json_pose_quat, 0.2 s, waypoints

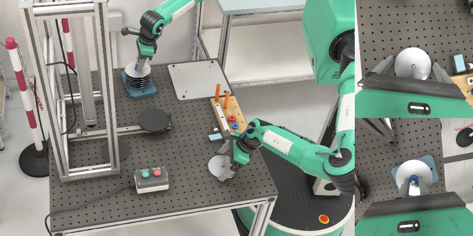R 768 -93 98, 25 6 -97, 21 -98 0, 26. L 451 337 19, 50 -3 -87, -6 -100 0, 110. Base. Camera 651 1314 1231, -2 -70 -71, -100 -1 4
{"right": {"position": [0.768, -0.093, 0.098], "rotation": [0.015, -0.986, -0.105, -0.129], "gripper": 0.026}, "left": {"position": [0.451, 0.337, 0.019], "rotation": [0.008, 0.966, -0.027, 0.257], "gripper": 0.110}, "base": [0.000, 0.000, 0.000]}

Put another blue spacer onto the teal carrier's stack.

{"right": {"gripper": 0.040}, "left": {"position": [0.452, 0.336, 0.020], "gripper": 0.106}}
